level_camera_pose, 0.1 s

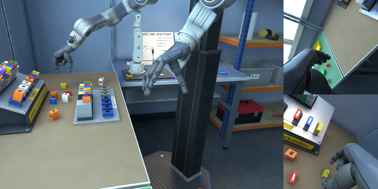R -386 332 1031, 0 100 0, -100 0 4, 24, tips 14 19 124, 15 74 126, 7 43 74, -10 40 66, -21 39 60. L 79 241 578, 8 92 -38, 98 0 19, 96, tips 15 12 123, 21 -106 124, 4 -106 125, -13 -107 122, -28 -104 102. Base. Camera 1244, 1 40 91, 100 -3 0
R404583508500600500400500504024t500500500i500500500m500500500r500500500l500500500 L520560394508592462598500519096t500500500i500500500m500500500r500500500l500500500 B500500500

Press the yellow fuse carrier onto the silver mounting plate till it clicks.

R400588514500600500400500506024t500499499
